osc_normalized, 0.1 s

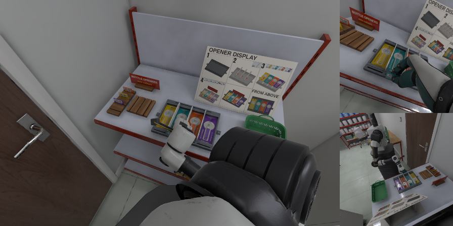R 300 -350 914, 29 8 -95, 34 -94 2, 0, tips 15 38 125, 24 51 126, 6 52 125, -10 43 56, -22 42 51. Base. Head -46 51. Camera 41 -59 1543, 43 -45 -78, -72 -69 0

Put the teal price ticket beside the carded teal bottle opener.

[0.004, -0.012, 0.002, 0.005, 0.011, 0.007, 1.00, 0.000, 0.000, 0.000, 0.000, 0.000, 0.000, 0.000, 0.000, 0.000, 0.000, 0.000, 0.000, 0.000, 0.000, 0.000, 0.000, 0.000, 0.000, 0.000, 0.000]
